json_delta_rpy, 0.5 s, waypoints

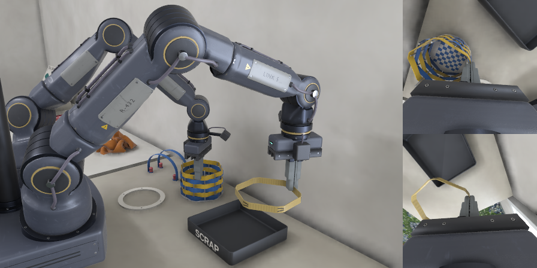R 548 -363 201, 0 0 -100, 94 -34 0, 0. L 505 2 95, 0 1 -100, -80 -60 0, 0. Base. Camera -23 -924 576, 48 82 -31, 86 -51 -1

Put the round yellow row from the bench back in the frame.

{"right": {"position": {"x": 0.1, "y": 0.2, "z": 0.0}}, "left": {"position": {"x": 0.2, "y": 0.3, "z": 0.3}, "grip": 0.25}, "base": {"forward": 0.1, "left": 0.0, "turn_left": 0.0}}
